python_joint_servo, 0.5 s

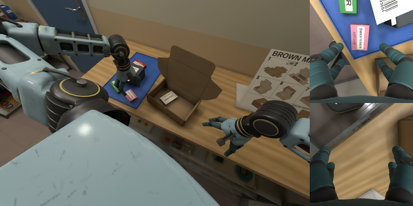R joints 88 30 -97 115 84 -76 9, 383 -21 960, 3 13 -99, 23 96 13, 112, tips 18 -66 131, 19 66 131, -19 66 131, -19 -66 131. L joints 57 116 -75 133 -90 70 16, 275 429 959, 0 0 -100, 100 -6 0, 67, tips 19 42 131, 19 -41 131, -19 -41 131, -19 41 131. Torso joints 741. Base. Head 47 57. Camera 99 52 1427, 37 39 -84, 73 -69 0
right.servo_j([1.536, 0.525, -1.698, 2.003, 1.461, -1.319, 0.157])
right.gripper.move(0.112)
right.move_thumb(0.018, -0.066, 0.131)
right.move_index(0.019, 0.066, 0.131)
right.move_middle(-0.019, 0.066, 0.131)
right.move_ring(-0.019, -0.066, 0.131)
left.servo_j([0.999, 2.017, -1.312, 2.321, -1.577, 1.214, 0.280])
left.gripper.move(0.067)
left.move_thumb(0.019, 0.042, 0.131)
left.move_index(0.019, -0.041, 0.131)
left.move_middle(-0.019, -0.041, 0.131)
left.move_ring(-0.019, 0.041, 0.131)
torso.move(0.741)
base.move(0.000, 0.000, 0.000)
head.move(0.815, 1.000)

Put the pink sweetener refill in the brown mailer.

right.servo_j([1.537, 0.525, -1.698, 2.004, 1.460, -1.319, 0.159])
right.gripper.move(0.111)
left.servo_j([0.970, 2.008, -1.353, 2.308, -1.614, 1.162, 0.239])
left.move_middle(-0.019, -0.042, 0.131)
